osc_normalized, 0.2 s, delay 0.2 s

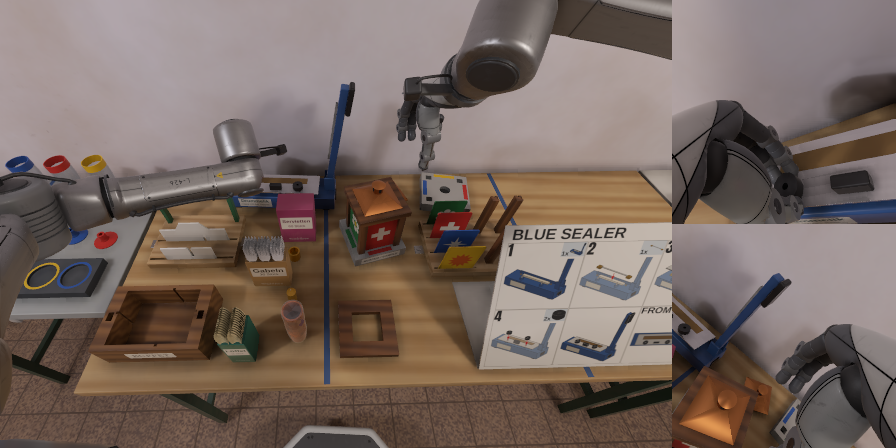R 583 -115 323, 0 1 -100, 98 19 0, 64, tips 12 11 134, 26 91 135, 7 91 136, -11 43 71. L 735 249 84, 0 1 -100, -91 -41 0, 19, tips 16 -34 134, 26 -68 135, 7 -70 135, -11 -43 68. Base. Head 2 50. Camera 133 3 654, 63 3 -77, 4 -100 0

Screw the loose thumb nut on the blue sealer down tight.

[0.000, 0.002, 0.000, 0.000, 0.000, 0.000, -0.24, 0.000, 0.000, 0.000, 0.000, 0.000, 0.000, 0.000, 0.000, 0.000, 0.000, 0.000, 0.000, -0.005, -0.002, -0.006, -0.010, 0.018, -0.618, 0.94, 0.000, -0.002, -0.007, 0.000, 0.000, 0.000, 0.000, 0.000, 0.000, 0.000, -0.007, -0.018, 0.000, 0.000, 0.000, 0.000, 0.000]
